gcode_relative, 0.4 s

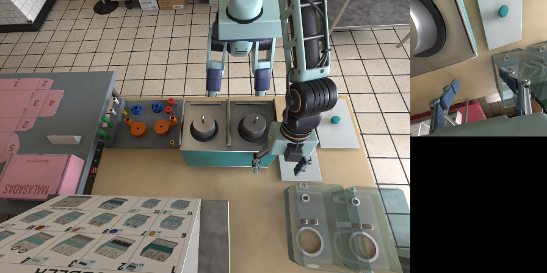R 670 73 188, 25 0 -97, 4 100 1, 108. Base. Camera 828 -93 780, -41 -8 -91, -3 100 -7

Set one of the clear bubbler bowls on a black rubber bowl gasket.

M100 (base) 1.5 42.0 -0.1
